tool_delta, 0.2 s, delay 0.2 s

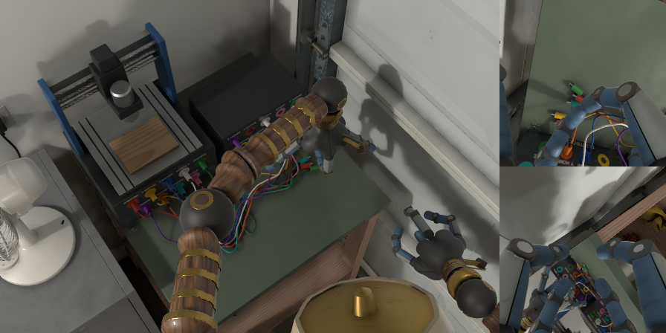R 373 1401 632, -24 50 83, -87 27 -41, 61, tips 0 -40 179, 41 0 179, 0 41 179, -40 0 179. L 146 1392 824, 0 100 -1, 19 -1 -98, 0, tips 0 10 164, 141 0 162, 0 -8 162, -138 0 165. Base. Camera 2301, -3 87 50, 100 3 0

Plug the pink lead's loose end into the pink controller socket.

R500500500500500500501t500501499i500500500m500501500r500500500 L498491543501501496526t500514500i505500495m500486501r495500496 B500500500
